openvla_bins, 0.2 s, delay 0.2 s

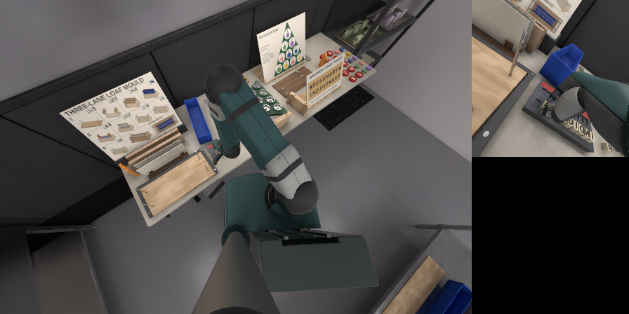R -111 -30 933, -11 41 91, -51 -81 30, 3, tips 15 35 124, 15 61 125, 7 45 62. Base. Head -3 68. Camera 893, 0 -37 -93

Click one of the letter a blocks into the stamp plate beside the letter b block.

128 128 128 128 128 128 30 128 122 128 128 133 128 128 128 128 128 128 128 128 128
